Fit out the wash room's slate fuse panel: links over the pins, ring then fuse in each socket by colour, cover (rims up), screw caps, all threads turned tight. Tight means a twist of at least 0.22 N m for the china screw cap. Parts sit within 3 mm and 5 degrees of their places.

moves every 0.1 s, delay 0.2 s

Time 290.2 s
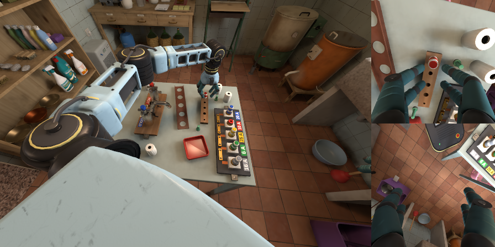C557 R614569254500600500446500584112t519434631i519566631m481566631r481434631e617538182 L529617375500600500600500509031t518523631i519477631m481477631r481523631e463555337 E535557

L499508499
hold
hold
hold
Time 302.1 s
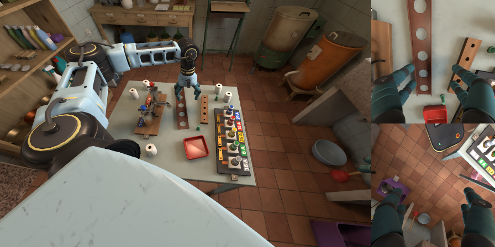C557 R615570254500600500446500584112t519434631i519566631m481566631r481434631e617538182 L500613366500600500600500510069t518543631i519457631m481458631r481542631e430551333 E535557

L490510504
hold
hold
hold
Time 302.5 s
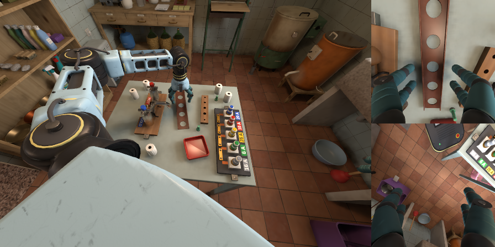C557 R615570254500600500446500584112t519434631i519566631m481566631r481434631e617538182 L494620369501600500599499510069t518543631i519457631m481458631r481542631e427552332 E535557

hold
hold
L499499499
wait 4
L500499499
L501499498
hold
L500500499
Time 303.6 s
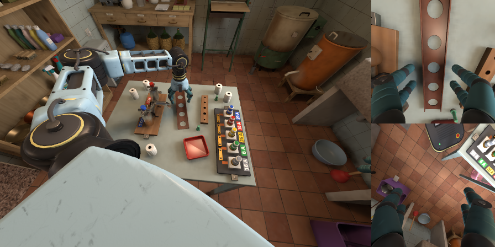C557 R615570254500600500446500584112t519434631i519566631m481566631r481434631e617538182 L494620369500600501599500510069t518543631i519457631m481458631r481542631e427552332 E535557

hold
hold
L499503499
L499507499499500501500
L500513498
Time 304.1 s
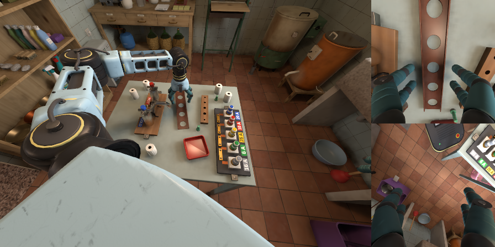C557 R615570254500600500446500584112t519434631i519566631m481566631r481434631e617538182 L494620369500600501599500510069t518543631i519457631m481458631r481542631e427553332 E535557

L500517498
L500519499
L499518499
L499514499
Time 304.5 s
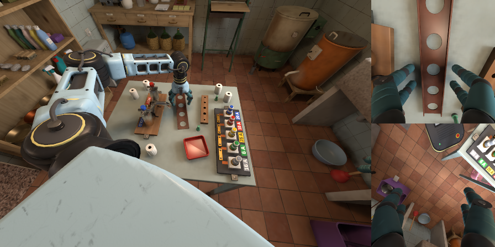C557 R615570254500600500446500584112t519434631i519566631m481566631r481434631e617538182 L494626368499600499599501510069t518543631i519457631m481458631r481542631e429554332 E535557

L500509499
hold
hold
L499501499r500501500
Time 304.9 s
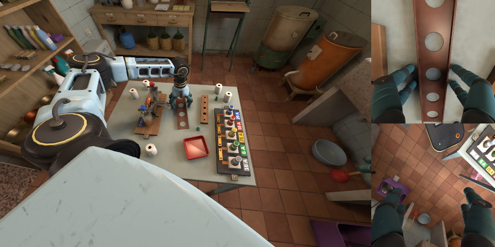C557 R615570255500600500446500584112t519434631i519566631m481566631r481434631e617538182 L494630368500600500599500510069t518543631i519457631m481458631r481542631e430556333 E535557

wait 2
Lt500495500i500510500m500505500r500495500
hold
Lt500495500i500504500m500505500
Lt500495500i500505500m500505500r500495500
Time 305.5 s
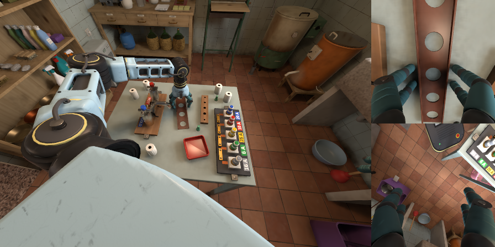C557 R615570255500600500446500584112t519434631i519566631m481566631r481434631e617538182 L494629368500600500599500510062t518540631i519462631m481460631r481541631e429556333 E535557

Lt500495500m500505500r500495500
Lt500495500r500495500
Lt501500500m500501500r500495500
Lt500496499i500507499m500506499r500494499
Lt500491499i500513498m500513498r500488499
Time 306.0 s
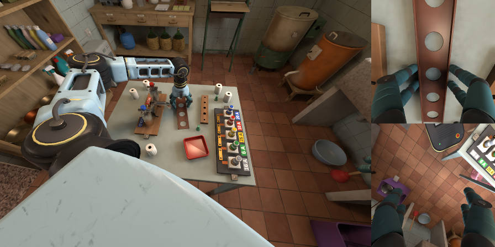C557 R615570255500600500446500584112t519434631i519566631m481566631r481434631e617538182 L494629368500600500599500510056t518536631i519464631m481464631r481537631e429556333 E535557

Lt500488499i500518497m500518497r500483498
Lt500489499
hold
L498500500
L499498500
L499491500
L499481499
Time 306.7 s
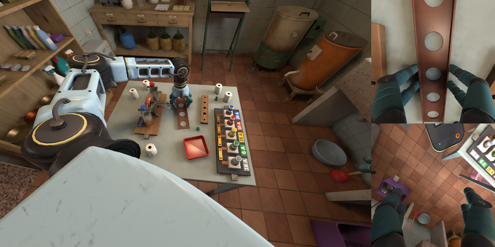C557 R615570255500600500446500584112t519434631i519566631m481566631r481434631e617538182 L494629368500600500599500510053t519535631i519466631m481466631r481535631e429556333 E535557

L499474499
L500473499
L500480499
L500489499
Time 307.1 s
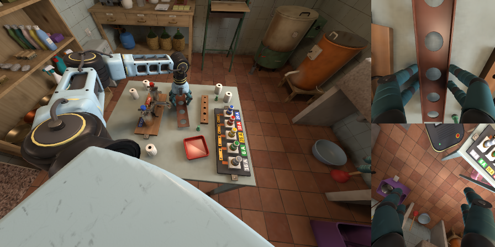C557 R615570254500600500446500584112t519434631i519566631m481566631r481434631e617538182 L494621368500600500599500510053t519535631i519466631m481466631r481535631e428553332 E535557

hold
hold
L499499499
hold
L500496499
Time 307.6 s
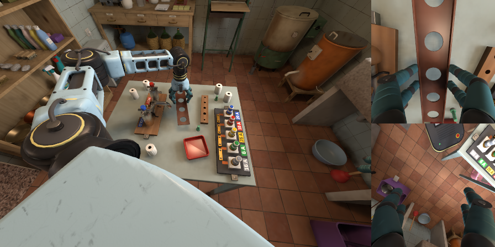C557 R615570254500600500446500584112t519434631i519566631m481566631r481434631e617538182 L494620368499600500599501510053t519535631i519466631m481466631r481535631e428553332 E535557

L501491498
L505483494500501500500
L511475488500502500500
L520467481e508490504
L528461475500503500500e516487507
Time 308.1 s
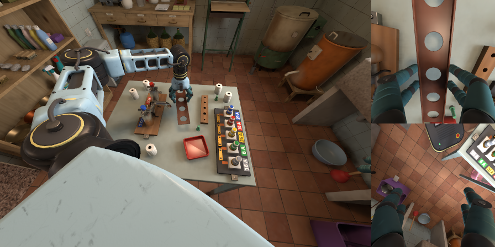C557 R615570254500600500446500584112t519434631i519566631m481566631r481434631e617538182 L495616367500600500600501510053t519535631i519466631m481466631r481535631e428552332 E535557

L534460470500503500500
L538462466500504500500
L541469463500504500500
L543477461500505500500
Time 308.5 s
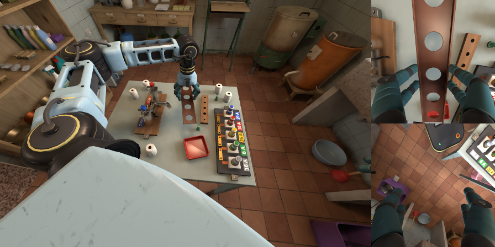C557 R615570254500600500446500584112t519434631i519566631m481566631r481434631e617538182 L506603359500600500600500506053t519535631i519466631m481466631r481535631e434547335 E535557

L545486459500505500500
L547493458499505500500
L548500457499504499500e546498504
L548505457499504499500e547500501
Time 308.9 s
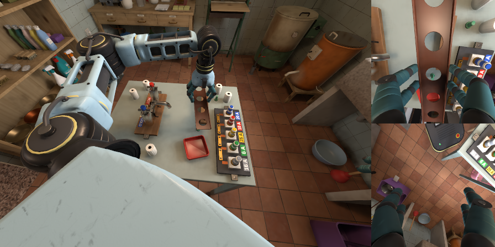C557 R615570254500600500446500584112t519434631i519566631m481566631r481434631e617538182 L523595343499600500600501500053t519535631i519466631m481466631r481535631e448546338 E535557

L547511457500505499500e548502498
L545517458500505499500e549506495
L542520462500504499500
L538521466500504499500
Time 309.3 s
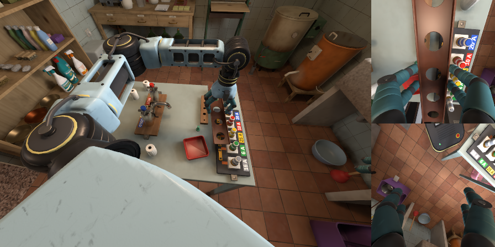C557 R614570254500600500446500584112t519434631i519566631m481566631r481434631e617538182 L540599328499600500600501494053t519535631i519466631m481466631r481535631e465546337 E535557

L530519472
L521514480500502499500
L512509488
hold
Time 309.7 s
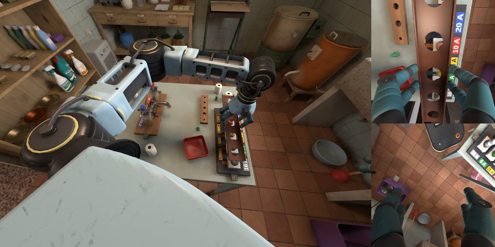C557 R614570254500600500446500584112t519434631i519566631m481566631r481434631e616538182 L551605319499600500600501491053t519535631i519466631m481466631r481535631e477549334 E535557

L500501498
hold
hold
hold
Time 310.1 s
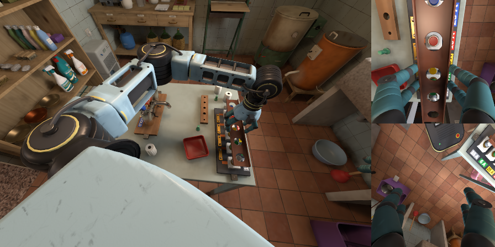C557 R614570254500600500446500584112t519434631i519566631m481566631r481434631e617538182 L554606316500600500600500490053t519535631i519466631m481466631r481535631e479549334 E535557

hold
hold
hold
hold
hold
hold
L498499500
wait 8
L498504500
L498510500
L499520500
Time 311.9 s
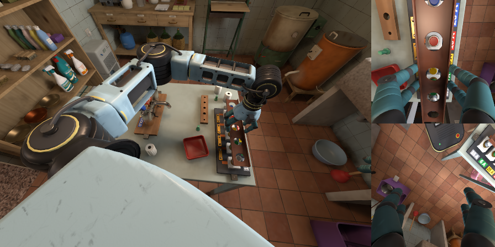C557 R614570254500600500446500584112t519434631i519566631m481566631r481434631e616538182 L553607317500600500600500490053t519535631i519466631m481466631r481535631e479550334 E535557

L499527500
L499528500
L498525500
L498519499
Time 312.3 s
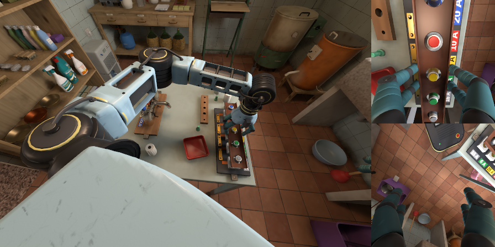C557 R614570254500600500446500584112t519434631i519566631m481566631r481434631e616538182 L553616317499600500600501490053t519535631i519466631m481466631r481535631e479553333 E535557

L498514499
L498510499
L499508500i501516497m501516497r501484497
L499505500
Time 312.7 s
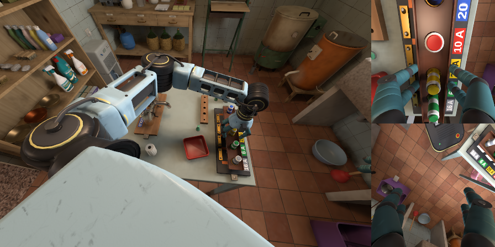C557 R614570254500600500446500584112t519434631i519566631m481566631r481434631e616538182 L553621317500600500600501490053t519535631i519466631m481466631r481535631e479556333 E535557

hold
hold
Lt500492499i501512498m501512498r501488498
Lt500497500i500504500m500504500r500496500
Lt500501500i500499500m500499500r500501500
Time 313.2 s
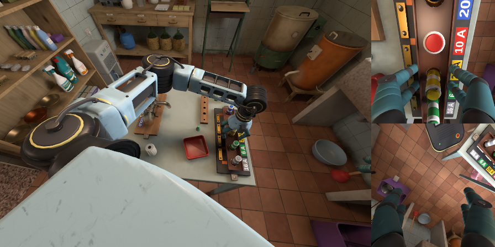C557 R614570254500600500446500584112t519434631i519566631m481566631r481434631e617538182 L553622317500600500600500490055t519536631i519465631m481465631r481536631e479557333 E535557

Lt500503500i500497500m500497500r500503500
Lt500505500i500495500m500495500r500505500
Lt500506500i500494500m500494500r500505500
Lt500503500i500496500m500496500r500503500
hold
L499498499
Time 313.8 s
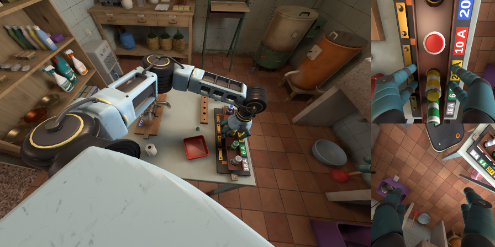C557 R614570254500600500446500584112t519434631i519566631m481566631r481434631e616538182 L553623317500600500600500490066t519541631i519459631m481459631r481541631e479557333 E535557

L499493500
L498486500
L497474501
L494464502
L486459506
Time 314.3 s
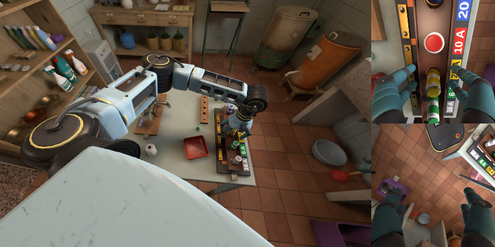C557 R614570254500600500446500584112t519434631i519566631m481566631r481434631e616538182 L553620317500600500600500490066t519541631i519459631m481459631r481541631e479555333 E535557

L476459511
L463466519
L453474524
L445480528
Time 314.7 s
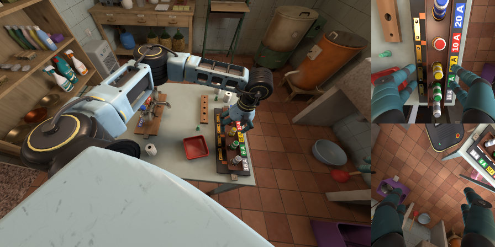C557 R614570254500600500446500584112t519434631i519566631m481566631r481434631e616538182 L548606319500600500600500490066t518541631i519459631m481459631r481541631e471549336 E535557

L442483530
L441484530
L441484530
L441484530
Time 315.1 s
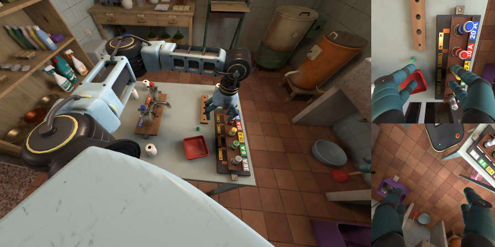C557 R615570254500600500446500584112t519434631i519566631m481566631r481434631e617538182 L530599329501600500600499490066t519541631i519459631m481459631r481541631e451546338 E535557

L440485530
L440485530
L441485530
L441486530
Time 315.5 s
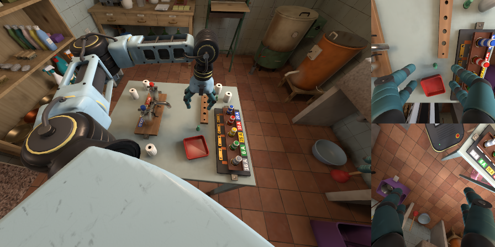C557 R615570254500600500446500584112t519434631i519566631m481566631r481434631e617538182 L510593340501600500600499490066t519541631i519459631m481459631r481541631e431545334 E535557

L441488530
L440492531
L439495531
L439498531
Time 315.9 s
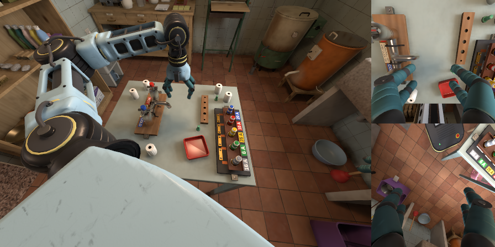C557 R615570254500600500446500584112t519434631i519566631m481566631r481434631e617538182 L490588351501600500600499490066t519541631i519459631m481459631r481541631e416545326 E535557

L439499531500499501500
L439500531
L439500531
L440502530
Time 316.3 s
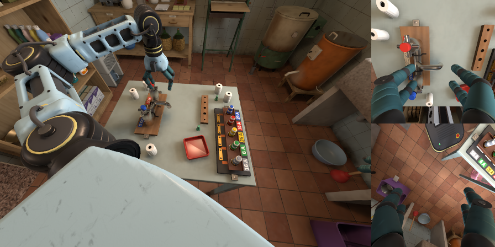C557 R615569255500600500446500584112t519434631i519566631m481566631r481434631e617538182 L469587362500600500600500491066t519541631i519459631m481459631r481541631e406546318 E535557

L442505529
L445513527
L449522525
L455534522
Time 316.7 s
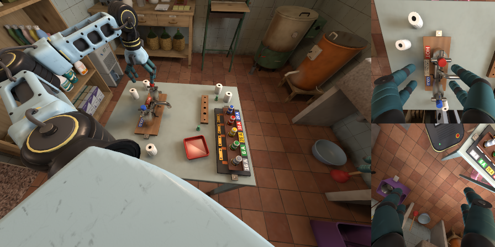C557 R615569255500600500446500584112t519434631i519566631m481566631r481434631e617538182 L448589373500600499600499491066t519541631i519459631m481459631r481541631e402546313 E535557

L460543520
L466545517
L471542514
L478532510
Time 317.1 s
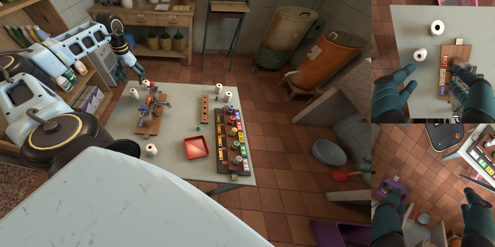C557 R615569255500600500446500584112t519434631i519566631m481566631r481434631e617538182 L433601381500600499600500491066t519541631i519459631m481459631r481541631e401547312 E535557

L485523506
L492512503
hold
hold
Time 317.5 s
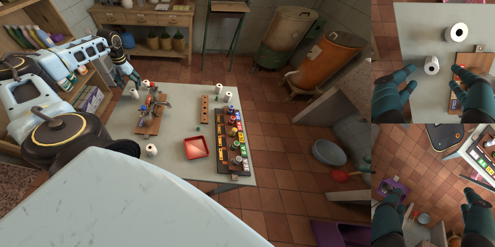C557 R615569255500600500446500584112t519434631i519566631m481566631r481434631e617538182 L426612384500600499600500491066t519541631i519459631m481459631r481541631e402547312 E535557

hold
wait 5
L501499498
L502499498
hold
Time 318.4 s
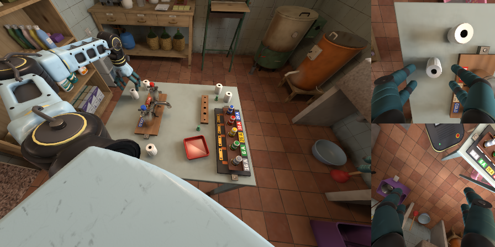C557 R615569255500600500446500584112t519434631i519566631m481566631r481434631e617538182 L425612385500600500600500491066t519541631i519459631m481459631r481541631e402547313 E535557

hold
hold
L500503498t500494500i500506500m500506500r500494500
L500508499500500499500t500488500i500512500m500512500r500488500
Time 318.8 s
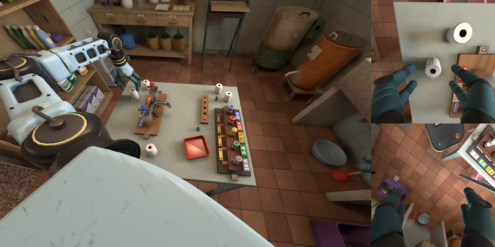C557 R615569255500600500446500584112t519434631i519566631m481566631r481434631e617538182 L426612385500600500600500491066t519541631i519459631m481459631r481541631e402547313 E535557

L500513499t500488500i500512500m500512500r500488500
L500516499t500496500i500504500m500504500r500496500
L500514499t500491498i500514497m500515497r500486497
L500511499t500496500i500505500m500505500r500495500
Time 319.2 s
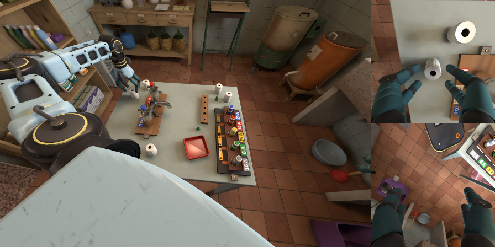C557 R615569255500600500446500584112t519434631i519566631m481566631r481434631e617538182 L426616385500600500600500491044t519530631i519469631m481470631r481530631e402548313 E535557

L500506499t500488497i500518495m500518495r500482495
Lt500501501i500500501m500500501r500500501
Lt500502501i500496501m500496501r500504501
Li500492502m500492502r500507502
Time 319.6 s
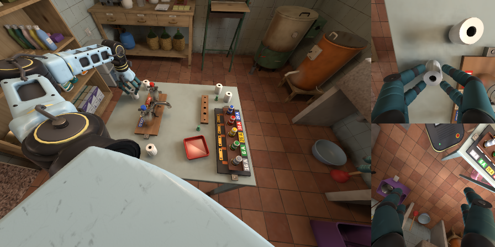C557 R615569255500600500446500584112t519434631i519566631m481566631r481434631e617538182 L426619385500600500600499491024t519521629i519481629m481481629r481519629e403548313 E535557

Lm500495501
Lt500495500i500505500m500505500r500495500
Lt500498500i500502500m500502500r500498500
Lt500496499i500508498m500508498r500492498
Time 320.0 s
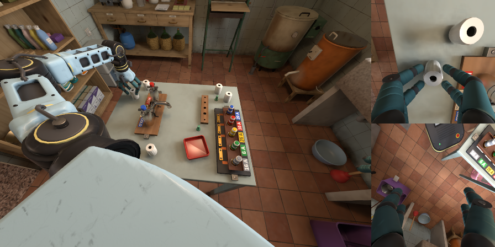C557 R615569255500600500446500584112t519434631i519566631m481566631r481434631e617538182 L426619385500600500600499491033t519524631i519475631m481475631r481524631e403548313 E535557

Lt500496500i500505500m500504500r500495500
hold
Lt500497501i500500501m500503501r500502501
Lt500501500i500498500m500501500
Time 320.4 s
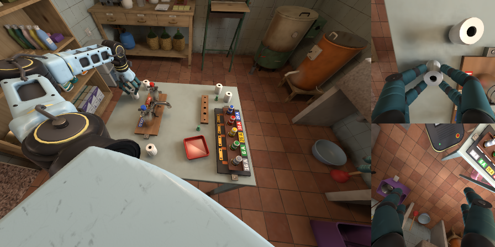C557 R615569255500600500446500584112t519434631i519566631m481566631r481434631e617538182 L426619385501600500600499491022t519520631i519481631m481481631r481519631e402548313 E535557

Lt500497499i500506498m500505498r500494498
Lt500492497i500513496m500511496r500487496
Lt500489496i500517494m500515494r500483494
Li500514495
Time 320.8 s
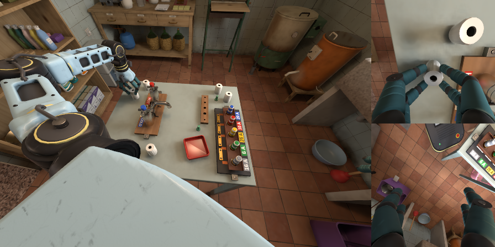C557 R615569255500600500446500584112t519434631i519566631m481566631r481434631e617538182 L426619385501600500600499491019t519518631i519482630m481483630r481518630e403548313 E535557

Lr500487495
L500498498
L500496498
L500493499
L500485499
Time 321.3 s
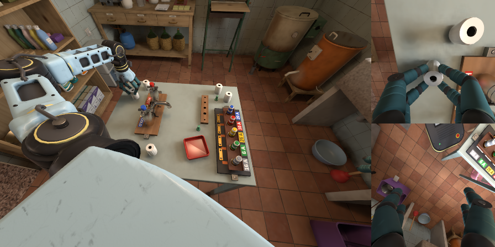C557 R615569255500600500446500584112t519434631i519566631m481566631r481434631e617538182 L426619384500600500600500491017t519517630i519483630m481484630r481516630e402548313 E535557

L500477499
L500475499
L500477499
L500485499
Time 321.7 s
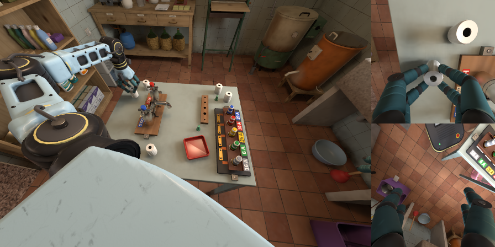C557 R615569255500600500446500584112t519434631i519566631m481566631r481434631e617538182 L426614385501600500600499491017t519517630i519483630m481484630r481516630e402547312 E535557

hold
hold
hold
L503494497500498500500
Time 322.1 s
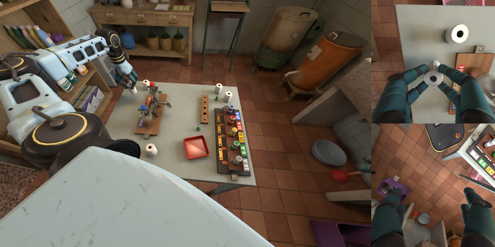C557 R615569255500600500446500584112t519434631i519566631m481566631r481434631e617538182 L426609385501600500600499491017t519517630i519483630m481484630r481516630e402547312 E535557

L507487494500497500500
L513475490500494500500
L518464486500491500500
L524453483500488500500
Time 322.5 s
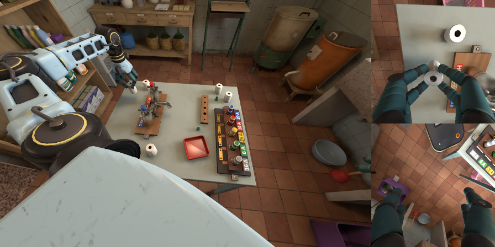C557 R615569255500600500446500584112t519434631i519566631m481566631r481434631e617538182 L428606383501600500600499495017t519517630i519483630m481484630r481516630e401547311 E535557

L529447480500486500500
L534449476500484500500
L539457473500482500500
L545469469499479500500
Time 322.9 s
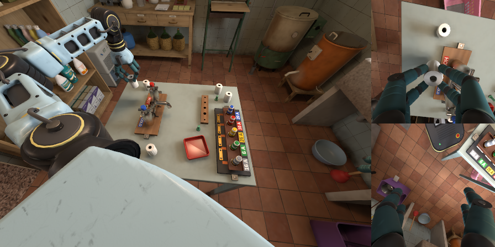C557 R615569255500600500446500584112t519434631i519566631m481566631r481434631e617538182 L438589377500600501599500511017t519517630i519483630m481484630r481516630e400545310 E535557

L551480466499476500500
L555490463499474500500
L558496461499473500500
L559499459499472499500
